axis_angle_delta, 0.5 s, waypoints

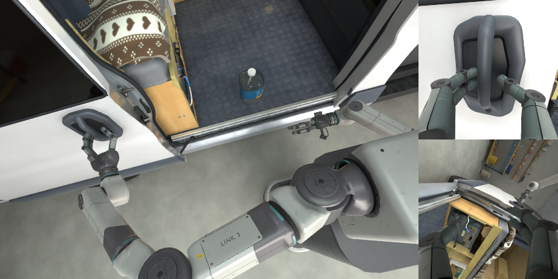R 342 95 890, 7 99 -14, -48 15 86, 76, tips 0 -47 146, 12 46 146, -12 46 147. L 400 848 1202, 98 21 4, 21 -98 -1, 32, tips 0 24 145, 12 -25 147, -12 -25 147. Camera -10 424 1854, 39 6 -92, -22 -96 -15

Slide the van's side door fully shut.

right position: 0.0 0.0 0.0; rotation: 0.12 0.81 0.58 0.1; gripper: 7.6; thumb: 0.0 0.0 -0.1; index: 0.0 0.0 0.0; middle: 0.0 0.0 0.0
left position: 0.1 0.0 0.0; rotation: 0.02 -0.48 0.88 0.2; gripper: 2.5; thumb: 0.0 -0.8 0.1; index: 0.0 -0.1 0.0; middle: 0.0 0.0 0.0
